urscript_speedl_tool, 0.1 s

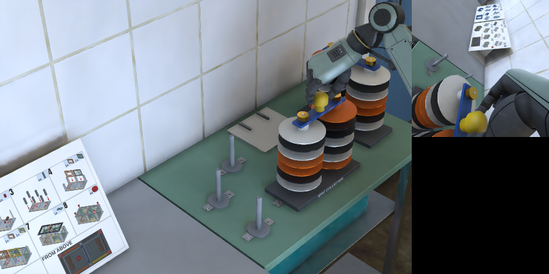R 264 939 1451, -12 94 32, -94 0 -35, 21, tips 19 28 149, 20 83 150, 8 55 75, -14 52 67. Base. Camera 1213, -2 59 81, 100 3 0

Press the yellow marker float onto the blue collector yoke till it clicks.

speedl(in_tool([0.000, 0.000, 0.000, 0.00, 0.00, 0.00]), a=5)
rq_move(241)
set_thumb([0.000, 0.000, 0.000])
set_index([0.000, 0.000, 0.000])
set_middle([0.000, -0.002, 0.011])
set_ring([0.000, -0.012, 0.011])
set_base([0.000, 0.000, 0.00])
